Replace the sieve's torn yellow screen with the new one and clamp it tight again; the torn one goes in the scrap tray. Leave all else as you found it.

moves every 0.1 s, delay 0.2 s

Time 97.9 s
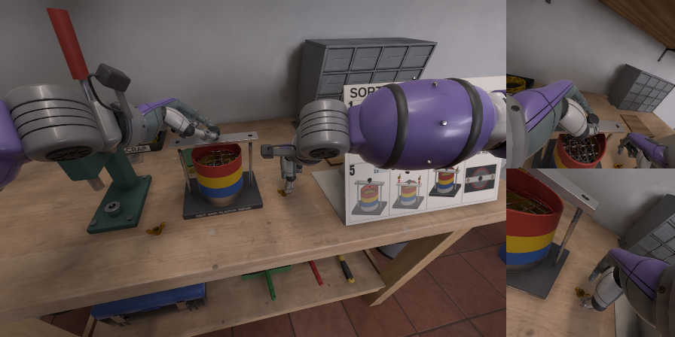C539 R522586337500600500495500600022t515521625i515572626m506543575r490540566e596527292 L480550336579556526526508404009t515470624i515437625m506455563r490458556e391527251 E489539

hold
hold
hold
hold
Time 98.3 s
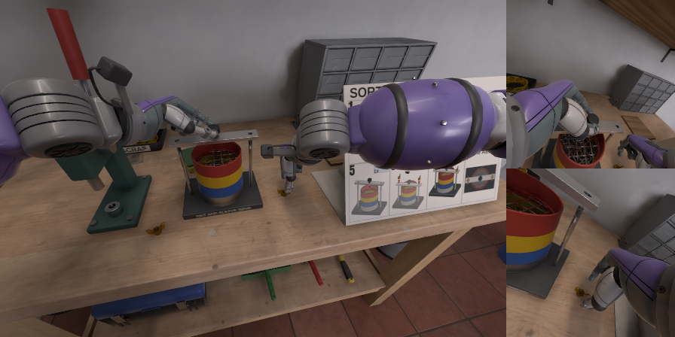C539 R522586337500600500495500600022t515521625i515572626m506543575r490540566e596527292 L480549336578556527528507404009t515470624i515437625m506455563r490458556e391527252 E489539

hold
L500502500498500499500
L500503500497500499500
L500504501
L500503501499500500500
L500503500
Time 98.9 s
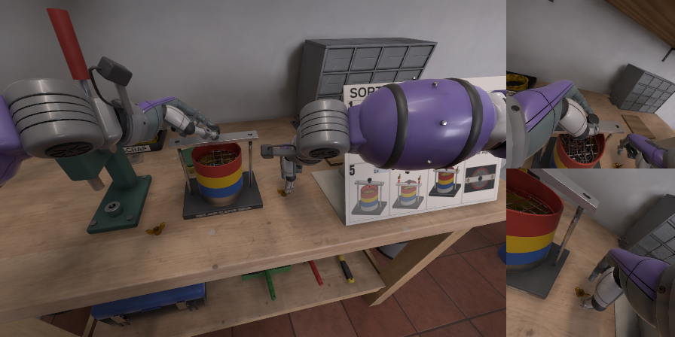C539 R522586337500600500495500600022t515521625i515572626m506543575r490540566e596527292 L480550336579556526528505404009t515470624i515437625m506455563r490458556e391527252 E489539

L499503498
L500504498
L501504500
L501504501
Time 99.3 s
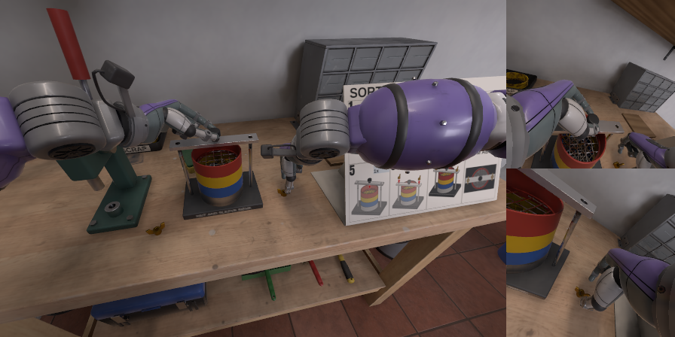C539 R522586337500600500495500600022t515521625i515572626m506543575r490540566e596527292 L480551336579556526528504404009t515470624i515437625m506455563r490458556e391527252 E489539

L500506501
L499507500
L499507500
L500507500
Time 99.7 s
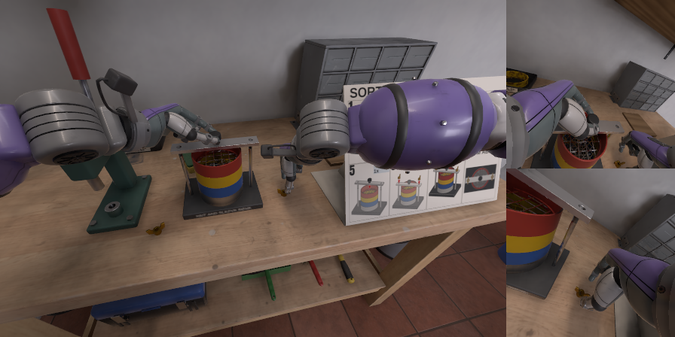C539 R522586337500600500495500600022t515521625i515572626m506543575r490540566e596527292 L480553336579556526528504404009t515470624i515437625m506455563r490458556e391529252 E489539

L500507500
L500506500
L500504501t501479493i504521492m500500499r500499500
L499503500
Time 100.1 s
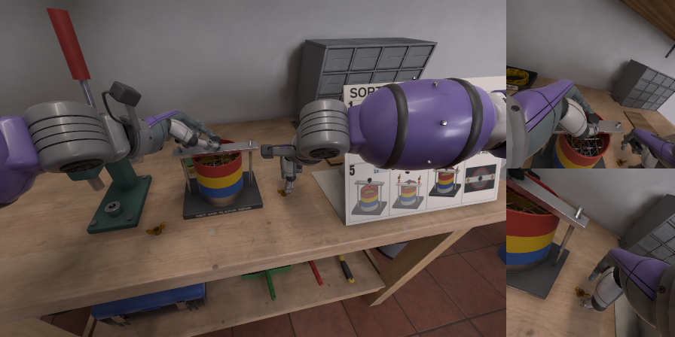C539 R522586337500600500495500600022t515521625i515572626m506543575r490540566e596527292 L480556336579556526528504404009t515470624i515437625m506455563r490458556e391531252 E489539

L499502499
L501502499
L502502500
hold
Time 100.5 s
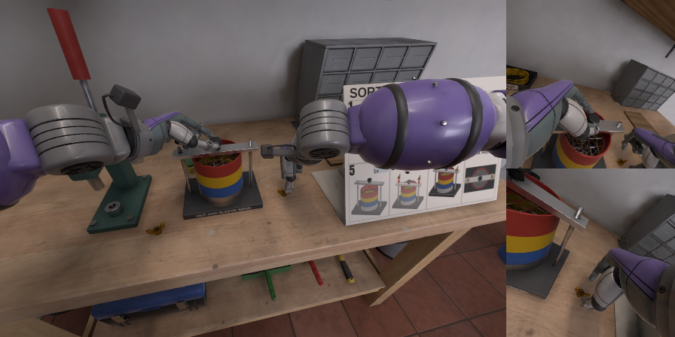C539 R522586337500600500495500600022t515521625i515572626m506543575r490540566e596527292 L480557336579556526528504404009t516470624i516437625m506455562r490457556e391531252 E489539

hold
hold
L501504503
L500505504
L503505499
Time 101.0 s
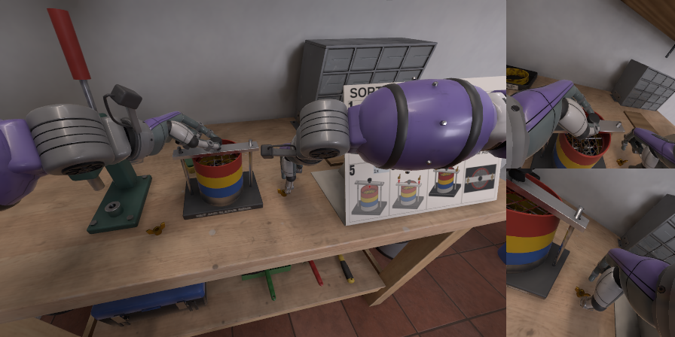C539 R522586337500600500495500600022t515521625i515572626m506543575r490540566e596527292 L480557336579556526528504404009t516470624i517436626m506455562r490457556e391531253 E489539

L505505494
L500505497
L496505501t498481494
L500505503
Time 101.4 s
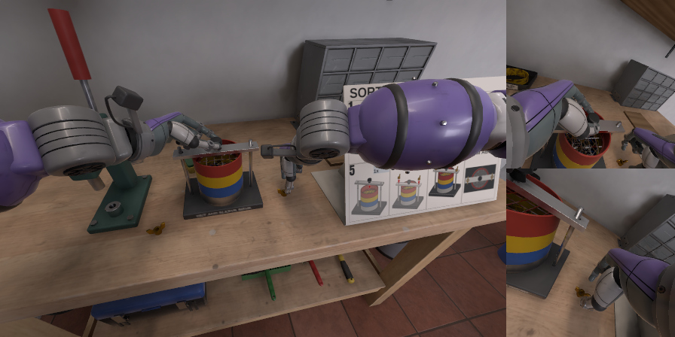C539 R522586337500600500495500600022t515521625i515572626m506543575r490540566e596527292 L481557336579556526528505404009t517469624i517435626m506455562r490457556e391532253 E489539

L506505503
L503505498
L499505494
L499505498
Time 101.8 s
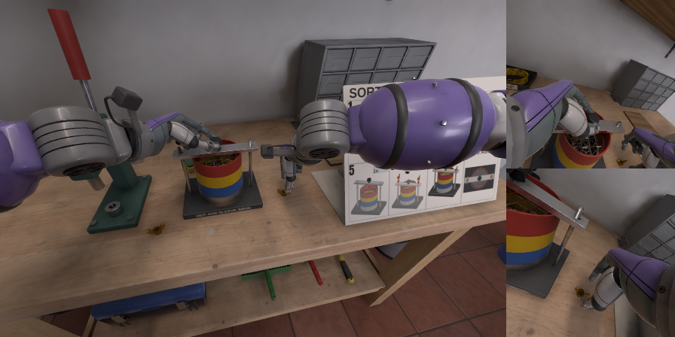C539 R522586337500600500495500600022t515521625i515572626m506543575r490540566e596527292 L481557337579556526528505404009t516470624i517436625m506455562r490457556e392532253 E489539

L501505502
L501505502
hold
hold
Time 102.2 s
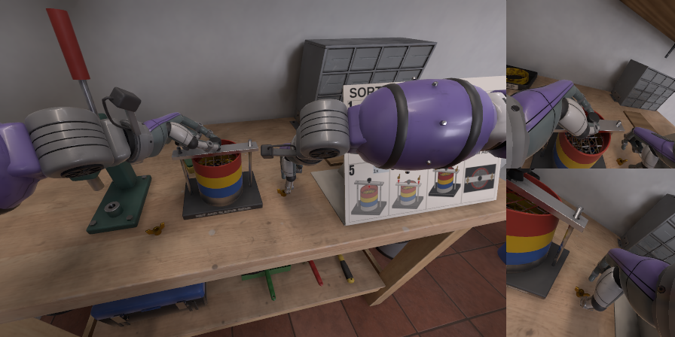C539 R522586337500600500495500600022t515521625i515572626m506543575r490540566e596527292 L480557336579555526528505404009t517469624i517435626m506455562r490457556e391533252 E489539

L501505500t498486495i501518494
L501504500t499495499i500506499
L501504500t500501500i500499500
L501503500t500501500
L501501500t500501500i501498500
L501497500t500502500i501498500
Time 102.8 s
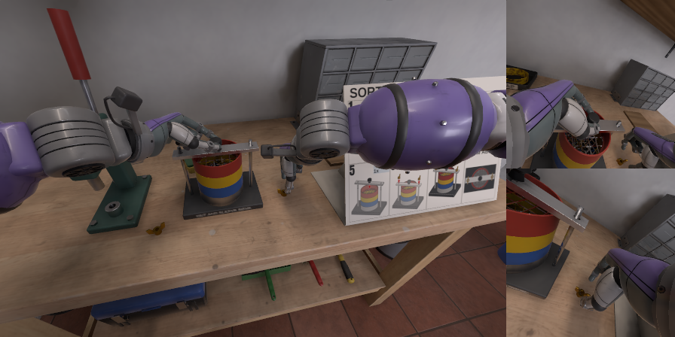C539 R522586337500600500495500600022t515521625i515572626m506543575r490540566e596527292 L481558336579556526528505404011t517471624i516434626m506455562r490457556e391533252 E489539

L500491499t499506500i500495500m500501502r500501502
L498486497499500501500t499508500i499494500m500501506r500501505
L491483493497498505500t499506500i499496500m500500507r500503506
L485484486495497509500t499503500i499498500m500500506r500502506
